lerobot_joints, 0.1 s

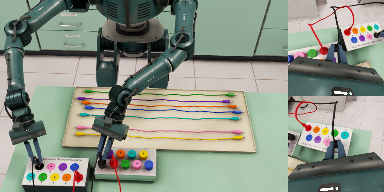R joints 84 36 -94 53 100 -39 -14, 724 -265 87, 60 30 -74, 44 -90 0, 12. L joints 85 1 -95 48 68 -46 34, 703 -46 98, 61 -27 -74, -40 -92 0, 12. Torso joints 342. Base. Camera 1361 128 1114, -68 -3 -74, -5 100 0
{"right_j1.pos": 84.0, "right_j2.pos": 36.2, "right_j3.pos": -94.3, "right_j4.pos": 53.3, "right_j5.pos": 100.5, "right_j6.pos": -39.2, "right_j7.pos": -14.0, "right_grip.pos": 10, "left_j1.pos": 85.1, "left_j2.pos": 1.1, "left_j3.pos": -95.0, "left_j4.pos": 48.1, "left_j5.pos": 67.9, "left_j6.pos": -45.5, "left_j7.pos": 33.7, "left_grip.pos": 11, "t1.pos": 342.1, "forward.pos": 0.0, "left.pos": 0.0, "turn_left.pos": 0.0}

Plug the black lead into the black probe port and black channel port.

{"right_j1.pos": 83.6, "right_j2.pos": 35.9, "right_j3.pos": -94.2, "right_j4.pos": 52.8, "right_j5.pos": 100.6, "right_j6.pos": -39.1, "right_j7.pos": -14.3, "right_grip.pos": 0, "left_j1.pos": 84.7, "left_j2.pos": 0.8, "left_j3.pos": -95.0, "left_j4.pos": 47.4, "left_j5.pos": 68.0, "left_j6.pos": -45.3, "left_j7.pos": 33.3, "left_grip.pos": 0, "t1.pos": 341.9, "forward.pos": 0.0, "left.pos": 0.1, "turn_left.pos": 0.0}
